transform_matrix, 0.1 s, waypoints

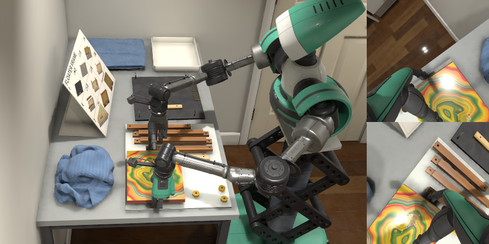R 579 28 83, 5 71 -70, -2 -70 -71, 96, tips 15 -12 123, 24 106 124, 6 106 125, -10 40 66, -22 39 59. L 586 231 83, 0 -71 -70, -2 -70 71, 96, tips 15 12 123, 23 -106 124, 6 -106 125, -10 -40 67, -21 -39 59. Base. Camera 722 1354 1300, -14 -76 -63, -99 13 7
right matrix: 0.999 -0.025 0.045 0.579 -0.050 -0.702 0.710 0.028 0.014 -0.711 -0.703 0.083; gripper: 0.096; thumb: 0.015 -0.012 0.123; index: 0.024 0.106 0.124; middle: 0.006 0.106 0.125; ring: -0.010 0.040 0.066; little: -0.022 0.039 0.059
left matrix: 1.000 -0.019 0.000 0.586 -0.014 -0.702 -0.712 0.231 0.013 0.712 -0.702 0.083; gripper: 0.096; thumb: 0.015 0.012 0.123; index: 0.023 -0.106 0.124; middle: 0.006 -0.106 0.125; ring: -0.010 -0.040 0.067; little: -0.021 -0.039 0.059
base: 0.000 0.000 0.000

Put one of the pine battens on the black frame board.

right matrix: 0.999 -0.026 0.045 0.580 -0.050 -0.708 0.705 0.036 0.014 -0.706 -0.708 0.083; index: 0.024 0.105 0.124; ring: -0.010 0.040 0.065; little: -0.021 0.040 0.059
left matrix: 1.000 -0.019 -0.001 0.586 -0.014 -0.702 -0.712 0.223 0.013 0.712 -0.702 0.083; middle: 0.005 -0.106 0.125; little: -0.021 -0.039 0.060
base: -0.001 0.000 0.000
